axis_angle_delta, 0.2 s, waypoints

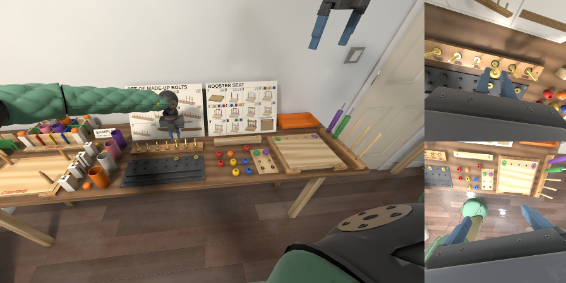R 489 -555 525, 0 0 -100, 0 -100 0, 110. L 803 -122 78, 0 0 -100, -30 -95 0, 23. Base. Camera 138 -40 618, 69 -30 -66, -40 -92 0

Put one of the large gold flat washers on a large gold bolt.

right position: 0.1 0.0 0.0
left position: 0.0 -0.1 -0.5; rotation: 0.62 -0.02 0.79 0.4; gripper: 0.0
base: -0.1 0.0 0.0
